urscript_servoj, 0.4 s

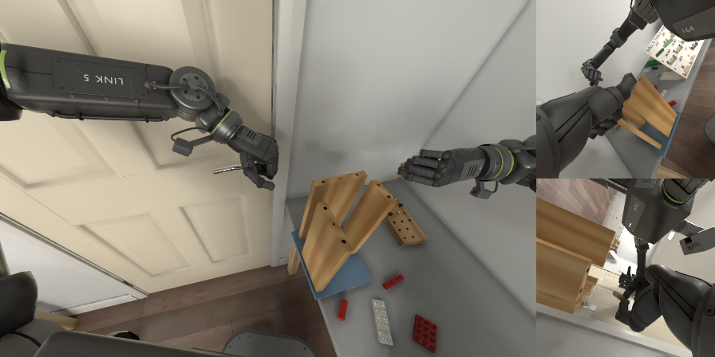R joints 70 80 -69 105 -14 67 25, 449 -219 1129, 56 77 -32, -77 62 16, 0, tips 15 30 90, 16 46 91, 5 38 54, -9 35 48, -18 35 44. L joints 129 44 -124 116 -23 43 116, 395 44 1106, -4 -20 -98, 16 97 -20, 0, tips 61 -72 58, 17 -35 53, 4 -34 53, -8 -31 49, -18 -31 46. Torso joints 729. Base. Camera 132 9 1399, 68 8 -73, 12 -99 0
servoj([1.2278, 1.3901, -1.2051, 1.8365, -0.2396, 1.1655, 0.4444]) # right
rq_move(255) # right
set_thumb([0.015, 0.030, 0.090]) # right
set_index([0.016, 0.046, 0.091]) # right
set_middle([0.005, 0.038, 0.054]) # right
set_ring([-0.009, 0.035, 0.048]) # right
set_little([-0.018, 0.035, 0.044]) # right
servoj([2.2501, 0.7705, -2.1593, 2.0290, -0.4039, 0.7421, 2.0326]) # left
rq_move(255) # left
set_thumb([0.061, -0.072, 0.058]) # left
set_index([0.017, -0.035, 0.053]) # left
set_middle([0.004, -0.034, 0.053]) # left
set_ring([-0.008, -0.031, 0.049]) # left
set_little([-0.018, -0.031, 0.046]) # left
set_torso([0.729])
set_base([0.000, 0.000, 0.0000])

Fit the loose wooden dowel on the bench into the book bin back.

servoj([1.1271, 1.3946, -1.2020, 2.0875, -0.1912, 1.1266, 0.1916]) # right
set_thumb([0.015, 0.033, 0.089]) # right
set_index([0.016, 0.042, 0.089]) # right
set_thumb([0.062, -0.072, 0.058]) # left
set_base([0.000, 0.000, 0.0001])
